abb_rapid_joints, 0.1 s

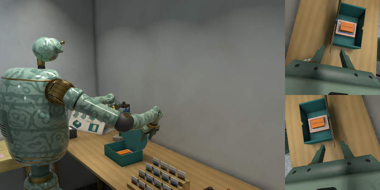R joints 56 41 -52 70 113 -86 -44, 561 -244 926, 11 52 -85, 99 -12 6, 50. L joints 63 9 -42 43 99 -97 -50, 599 80 924, -2 -53 -85, -99 12 -5, 50. Torso joints 388. Base. Camera -447 -1381 1459, 65 74 -17, 75 -66 -1
T_ROB_R: MoveAbsJ [55.8,40.6,-52.4,70.0,113.0,-85.8,-44.0], vmax, fine, tool0;
T_ROB_R: g_MoveTo 49.7;
T_ROB_L: MoveAbsJ [62.7,9.1,-42.4,43.4,99.4,-97.4,-50.3], vmax, fine, tool0;
T_ROB_L: g_MoveTo 50.5;
Set_torso [388.1];
Set_base [0.0,0.0,0.0];

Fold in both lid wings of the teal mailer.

T_ROB_R: MoveAbsJ [55.8,40.7,-52.4,70.0,112.9,-85.7,-44.0], vmax, fine, tool0;
T_ROB_L: MoveAbsJ [62.8,9.1,-42.4,43.4,99.3,-97.3,-50.2], vmax, fine, tool0;
